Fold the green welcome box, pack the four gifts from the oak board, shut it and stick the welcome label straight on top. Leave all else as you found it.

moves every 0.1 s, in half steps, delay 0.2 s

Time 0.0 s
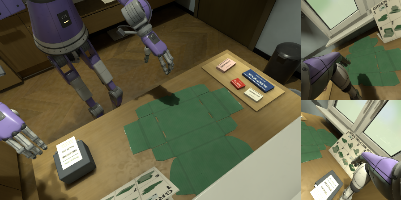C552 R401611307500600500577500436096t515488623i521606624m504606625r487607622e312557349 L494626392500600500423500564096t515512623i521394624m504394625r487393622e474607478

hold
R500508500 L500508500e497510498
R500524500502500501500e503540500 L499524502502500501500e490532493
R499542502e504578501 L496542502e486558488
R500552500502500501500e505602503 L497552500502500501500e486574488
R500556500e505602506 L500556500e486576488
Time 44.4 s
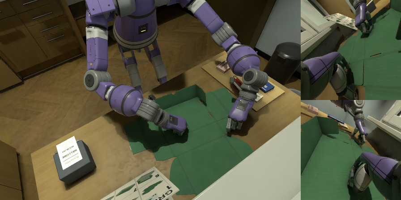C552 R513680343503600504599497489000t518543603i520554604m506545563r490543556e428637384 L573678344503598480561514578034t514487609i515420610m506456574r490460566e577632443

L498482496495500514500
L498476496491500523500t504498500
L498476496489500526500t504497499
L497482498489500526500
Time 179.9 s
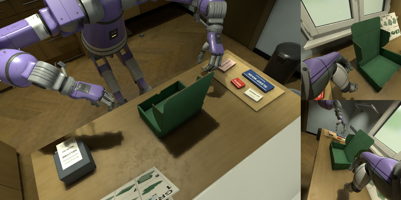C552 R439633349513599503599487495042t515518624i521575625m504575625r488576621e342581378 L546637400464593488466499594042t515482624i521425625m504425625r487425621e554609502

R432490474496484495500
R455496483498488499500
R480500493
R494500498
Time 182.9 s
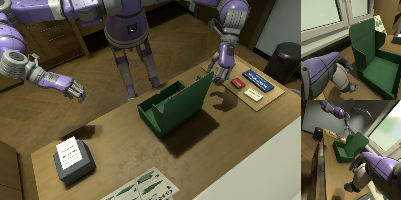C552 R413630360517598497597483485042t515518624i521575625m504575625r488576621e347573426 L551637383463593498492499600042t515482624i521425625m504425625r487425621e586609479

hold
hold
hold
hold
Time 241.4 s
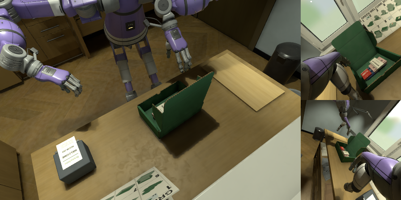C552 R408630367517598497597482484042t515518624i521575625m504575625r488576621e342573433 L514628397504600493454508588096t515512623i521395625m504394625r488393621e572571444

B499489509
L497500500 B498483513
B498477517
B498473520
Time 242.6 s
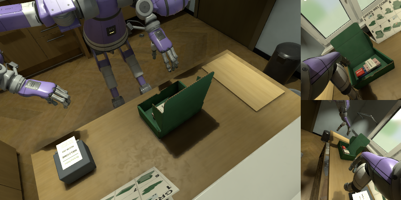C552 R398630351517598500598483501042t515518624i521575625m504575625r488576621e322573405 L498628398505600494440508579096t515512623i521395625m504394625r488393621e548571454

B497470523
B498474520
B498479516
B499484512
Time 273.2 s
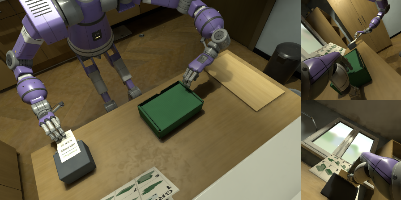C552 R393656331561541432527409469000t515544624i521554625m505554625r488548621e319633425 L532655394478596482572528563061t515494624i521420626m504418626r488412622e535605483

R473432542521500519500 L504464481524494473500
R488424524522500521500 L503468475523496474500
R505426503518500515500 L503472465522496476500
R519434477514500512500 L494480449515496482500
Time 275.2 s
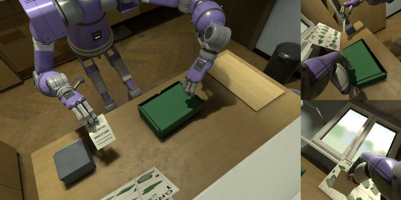C552 R440630332552565444544424453000t515543624i520554626m504554625r488548621e351654408 L532644377509599509570487570067t515494624i521412625m504412626r488412622e534592459

R555498526
R551500528
R551498531
R563498542500498500500
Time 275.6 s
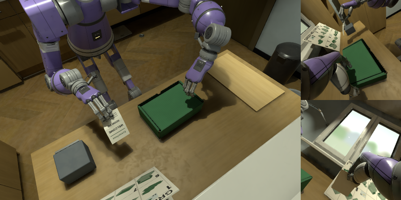C552 R451630336553564445544424453000t515543624i520554626m504554625r488548621e361657409 L532644377509599509570487570067t515494624i521412625m504412626r488412622e534592459

R574496552e555510509
R585496543498498499500t502514495i500488495r500499500e547500482
R596498531e551494462
R598502527498498496500e554492465
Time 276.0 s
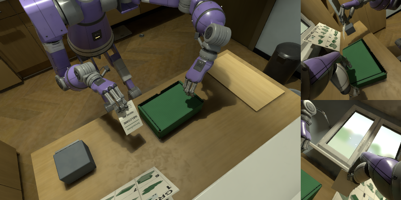C552 R467629346553564445545423454000t515543624i520554625m504554625r488548621e376660411 L532644377509599509570488570067t515494624i521412625m504412626r488412622e534592459

R599504533495498494500e552494475
R598510545490498490500e549496490
R594512551488498486500e546496501
R589514555486498485500e545496502
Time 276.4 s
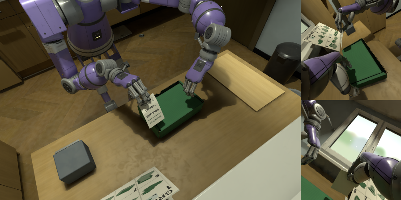C552 R488630353556560443542420458000t515543624i521553625m504554625r488547621e387659406 L532644377509599509570487570067t515494624i521412625m504412626r488412622e534592459

R581512552488498486500e545492495
R564510540490498490500e536490486
R540506526493500493500e524490483
R518502513e511494488
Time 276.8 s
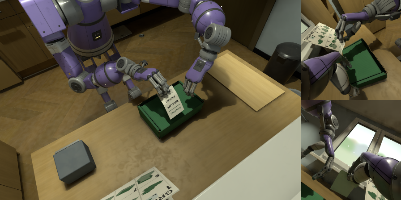C552 R505632363562549438535413465000t515543624i521553625m504554625r488547621e396657405 L532644377509599509570488570067t515494624i521412625m504412626r488412622e534592459

hold
hold
hold
hold
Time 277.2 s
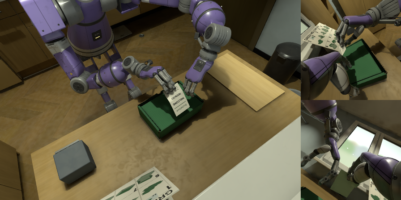C552 R507632365562547437533412466000t515543624i521553625m504554625r488547621e398657404 L532644377509599509570488570067t515494624i521412625m504412626r488412622e534592459

hold
L499498502
R498500499
L499498502
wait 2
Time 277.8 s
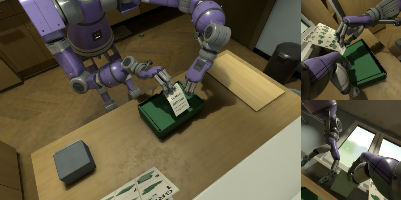C552 R507632364562547437533412466000t515543624i521553625m504554625r488547621e397657404 L532644377509599509570488570067t515494624i521412625m504412626r488412622e534592459

R501522506502500504500
R500546510505500506500
R491558520
R480558528503502502500
R478556531504502505500
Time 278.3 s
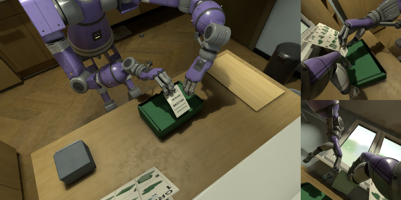C552 R507637365561550438535413465000t515543624i521553625m504554625r488547621e397657405 L532644377509599509570488570067t515494624i521412625m504412626r488412622e534592460

R479552529504500505500e472508519
R484540523505500503500
R489528516503500502500
R493518510503500502500
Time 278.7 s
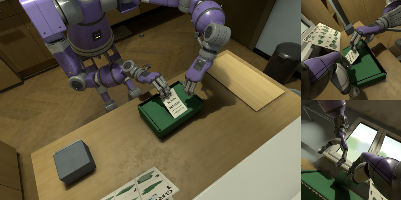C552 R503648372559553439537415463000t515543624i521553625m504554625r488547621e391660411 L532644377509599509570488570067t515494624i521412625m504412626r488412622e534592460

R497512505502500504500
hold
R500502500502500501500t503514495m500494497
hold
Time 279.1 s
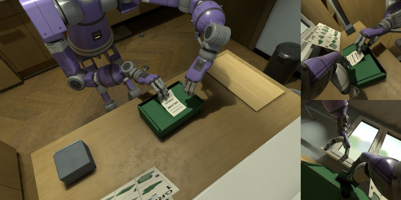C552 R501653374558556441539417461000t515543624i521553625m504554625r488547621e389660413 L532644377509599509570488570067t515494624i521412625m504412626r488412622e534592460

hold
R500496500498500499500
R501490498497500498500
R505484493498500496500
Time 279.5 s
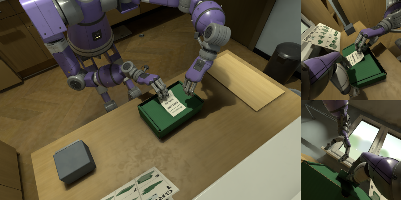C552 R501653374558556441539417460000t516543624i521553625m504554625r488547621e389660413 L532644377509599509570488570067t515494624i521412625m504412626r488412622e534592460

R509478487498500496500
R515466479495500497500
R520456472495500497500
R521446473497506498500
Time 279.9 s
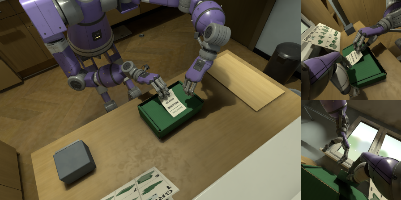C552 R502650373559554440537416461000t516543624i521553625m504554625r488547621e390660412 L532644377509599509570488570067t515494624i521412625m504412626r488412622e534592460

R519450479497512498500e545490492
R504488501498510499500
R487534522502504501500
R478554531503500502500
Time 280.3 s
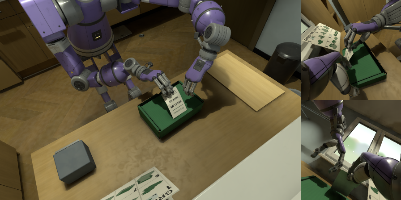C552 R506639367557550435533414462000t516543624i521553625m504554625r488547621e398658410 L532644377509599509570488570067t515494624i521412625m504412626r488412622e534592460

R479552529503500502500
R484540523505500503500
R487530518505500503500
R493518510505500503500
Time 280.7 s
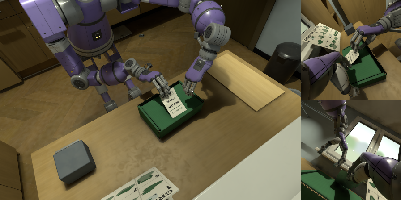C552 R503648372556552436534415461000t516543624i521553625m504554625r488547621e393660414 L532644377509599509570488570067t515494624i521412625m504412626r488412622e534592460

R497512505
hold
R500502500500500503500
hold
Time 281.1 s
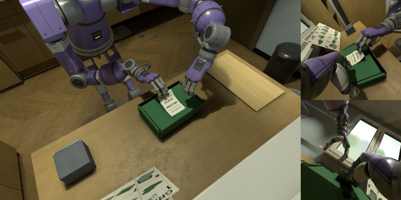C552 R501653375555555437536417458000t516543624i521553625m504554625r488547621e391661417 L532644377509599509570488570067t515494624i521412625m504412626r488412622e534592460

R500500500500500500500
hold
R500500500
L497502498
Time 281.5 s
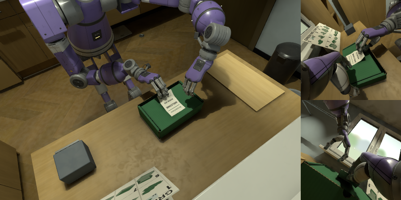C552 R501653375554556438537417458000t516543624i521553625m504554625r488547621e391661417 L532644377509599509570488570067t515494624i521412625m504412626r488412622e534592460

L482508485
L464518472e492502480
L452524461e489504468
L452522461500498500500e487508466
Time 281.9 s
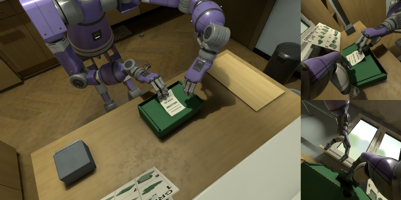C552 R501653375555556438537417458000t516543624i521553625m504554625r488547621e391661417 L529645375509599509570488570067t515494624i521412625m504412626r488412622e534593457

L460518470e488508475
L473514479
L480524486
L487536491
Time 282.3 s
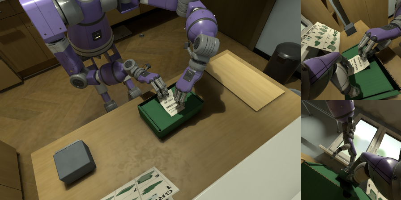C552 R501653375555556437537417458000t516543624i521553625m504554625r488547621e391661417 L521649369509599509570487570067t515494624i521412625m504412626r488412622e532594452

L493538495
L498528499
L499518502
L498516506
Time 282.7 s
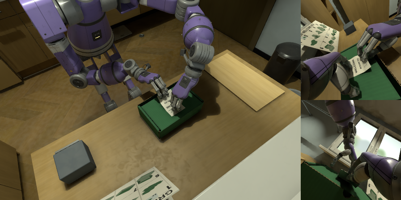C552 R501653375555556438537417458000t516543624i521553625m504553625r488547621e391661417 L518655366509599509570488570067t515494624i521412625m504413625r488412622e530597450

L495514514i500499500
L492514519m501497501
L491514516i501499500
hold
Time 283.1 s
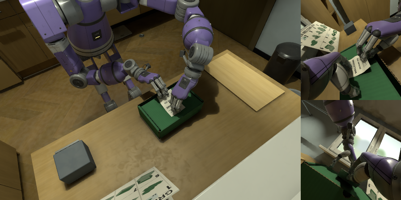C552 R501653375555556438537417458000t516543624i521553625m504553624r488547621e391661417 L517656367508599507570489571067t515494624i520413625m503413625r488412622e530598451

Lm501497501
Li503500501
Rt501511496i499491497m500497499
Rt500504499i500497499m500499500
